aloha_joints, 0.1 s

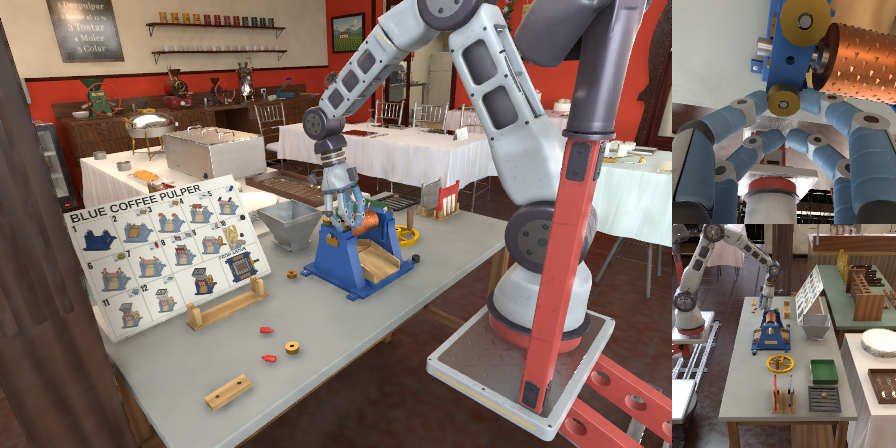R joints -7 23 109 -1 63 85, 734 49 180, -26 -5 -96, 22 -98 -1, 21, tips 18 -18 147, 18 19 147, -18 9 143, -18 -8 143. Torso joints 369. Base. Camera 107 699 550, 67 -64 -38, -70 -71 -3
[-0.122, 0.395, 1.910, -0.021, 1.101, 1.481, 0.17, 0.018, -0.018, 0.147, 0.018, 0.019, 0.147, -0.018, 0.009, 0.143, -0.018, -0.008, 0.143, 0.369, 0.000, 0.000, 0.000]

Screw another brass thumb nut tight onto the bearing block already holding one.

[-0.069, 0.385, 1.928, 0.120, 1.075, 1.907, 0.05, 0.018, -0.013, 0.145, 0.019, 0.012, 0.145, -0.018, 0.014, 0.145, -0.018, -0.012, 0.145, 0.369, 0.000, 0.000, 0.000]
